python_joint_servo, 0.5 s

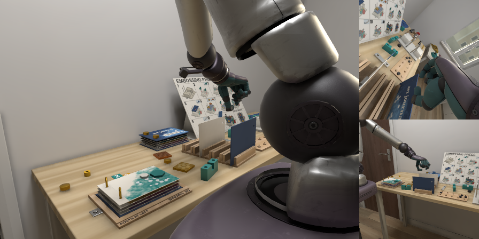R joints -19 30 -59 114 -47 29 87, 383 -347 173, -16 -30 -94, 14 -95 28, 12, tips 17 28 106, 18 66 108, 6 44 74, -10 40 66, -21 39 60. Torso joints 627. Base. Camera -23 296 298, 71 -67 -21, -69 -72 -3
arm.servo_j([-0.327, 0.528, -1.025, 1.983, -0.816, 0.514, 1.522])
arm.gripper.move(0.012)
arm.move_thumb(0.017, 0.028, 0.106)
arm.move_index(0.018, 0.066, 0.108)
arm.move_middle(0.006, 0.044, 0.074)
arm.move_ring(-0.010, 0.040, 0.066)
arm.move_little(-0.021, 0.039, 0.060)
torso.move(0.627)
base.move(0.000, 0.000, 0.000)

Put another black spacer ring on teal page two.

arm.servo_j([0.133, 0.806, -0.839, 1.679, -0.647, 0.421, 1.489])
arm.gripper.move(0.013)
arm.move_thumb(0.017, 0.028, 0.107)
arm.move_index(0.018, 0.067, 0.108)
arm.move_middle(0.006, 0.044, 0.075)
arm.move_ring(-0.010, 0.040, 0.067)
